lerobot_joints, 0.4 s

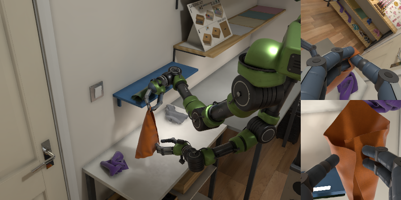R joints -61 12 70 -80 -92 1, 523 129 161, 97 13 -21, -14 99 0, 36, tips 0 -27 145, 12 26 146, -12 26 146. L joints -30 39 66 -89 -111 -151, 580 140 357, -34 79 -51, 67 59 45, 0, tips 0 7 146, 12 -3 147, -12 -5 148. Torso joints 715. Camera -189 1071 1093, 55 -67 -50, -76 -64 1
{"right_j1.pos": -61.2, "right_j2.pos": 11.6, "right_j3.pos": 69.9, "right_j4.pos": -80.3, "right_j5.pos": -92.5, "right_j6.pos": 1.3, "right_grip.pos": 28, "right_thumb_x.pos": 0.0, "right_thumb_y.pos": -27.2, "right_thumb_z.pos": 145.4, "right_index_x.pos": 11.5, "right_index_y.pos": 25.9, "right_index_z.pos": 146.4, "right_middle_x.pos": -11.5, "right_middle_y.pos": 25.7, "right_middle_z.pos": 146.3, "left_j1.pos": -29.5, "left_j2.pos": 38.9, "left_j3.pos": 66.1, "left_j4.pos": -89.5, "left_j5.pos": -110.7, "left_j6.pos": -150.9, "left_grip.pos": 0, "left_thumb_x.pos": 0.0, "left_thumb_y.pos": 6.6, "left_thumb_z.pos": 146.3, "left_index_x.pos": 11.5, "left_index_y.pos": -3.2, "left_index_z.pos": 147.0, "left_middle_x.pos": -11.5, "left_middle_y.pos": -4.9, "left_middle_z.pos": 147.6, "t1.pos": 714.6}

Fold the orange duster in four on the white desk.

{"right_j1.pos": -60.9, "right_j2.pos": 10.9, "right_j3.pos": 70.9, "right_j4.pos": -80.4, "right_j5.pos": -92.3, "right_j6.pos": 0.9, "right_grip.pos": 18, "right_thumb_x.pos": 0.0, "right_thumb_y.pos": -20.3, "right_thumb_z.pos": 145.4, "right_index_x.pos": 11.5, "right_index_y.pos": 19.3, "right_index_z.pos": 146.4, "right_middle_x.pos": -11.5, "right_middle_y.pos": 20.1, "right_middle_z.pos": 146.3, "left_j1.pos": -29.5, "left_j2.pos": 38.9, "left_j3.pos": 66.1, "left_j4.pos": -89.5, "left_j5.pos": -110.7, "left_j6.pos": -150.9, "left_grip.pos": 0, "left_thumb_x.pos": 0.0, "left_thumb_y.pos": -7.3, "left_thumb_z.pos": 139.7, "left_index_x.pos": 11.5, "left_index_y.pos": 6.7, "left_index_z.pos": 142.4, "left_middle_x.pos": -11.5, "left_middle_y.pos": 6.5, "left_middle_z.pos": 142.6, "t1.pos": 714.6}
